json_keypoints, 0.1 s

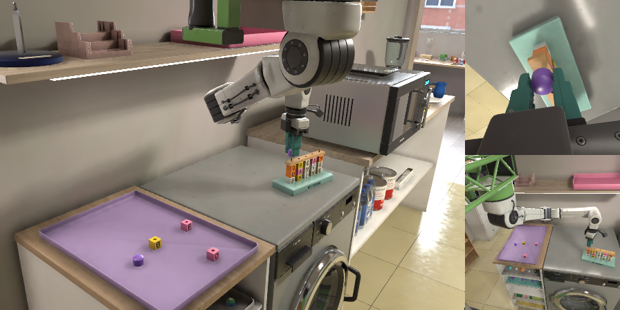R 636 -429 146, 1 0 -100, 93 -36 1, 25. Base. Camera -83 704 624, 62 -70 -35, -74 -67 3
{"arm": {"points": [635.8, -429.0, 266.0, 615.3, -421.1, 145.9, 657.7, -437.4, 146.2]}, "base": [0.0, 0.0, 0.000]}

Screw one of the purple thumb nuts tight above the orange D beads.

{"arm": {"points": [635.2, -430.4, 256.6, 618.9, -424.3, 136.5, 652.9, -437.4, 136.8]}, "base": [0.0, 0.2, 0.000]}
